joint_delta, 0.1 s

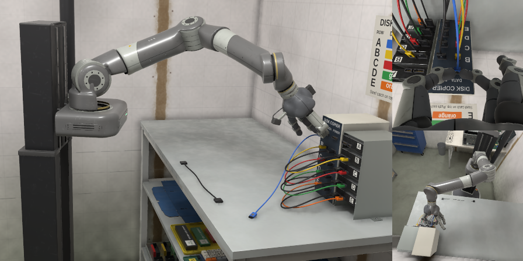R joints -23 64 -74 86 82 83 160, 820 -143 220, 63 20 -75, -30 95 0, 7, tips 0 -17 159, 30 96 176, 0 14 161, -30 101 174. Torso joints 773. Base. Camera 432 -1663 613, 0 97 -26, 100 2 5

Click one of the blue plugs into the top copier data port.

R502500502496501501502493t500509495i500500500m500485491r500507495 B500500500
